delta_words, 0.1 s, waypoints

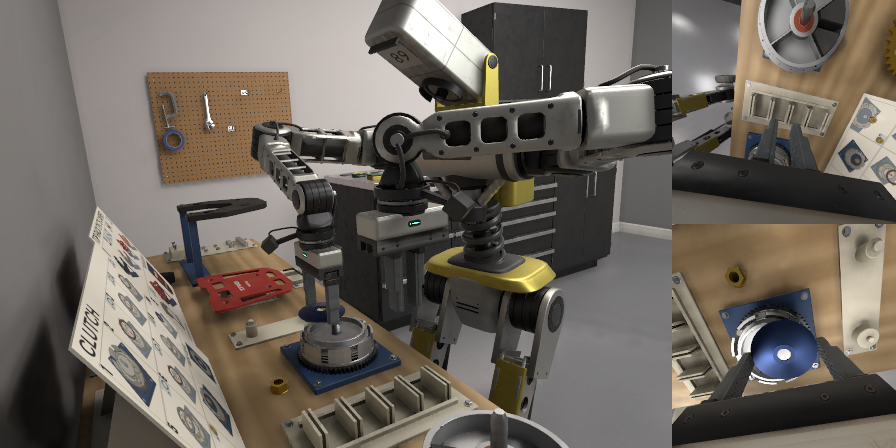R -49 324 752, 0 100 0, -45 0 89, 87. L 77 226 536, 0 100 0, -89 0 -46, 18. Base. Camera 416, -1 22 98, 100 7 0

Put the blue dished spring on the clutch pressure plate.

R right 21 down 5 near 12 tipaway 0 close 13 L right 1 tipaway 0 B500500500
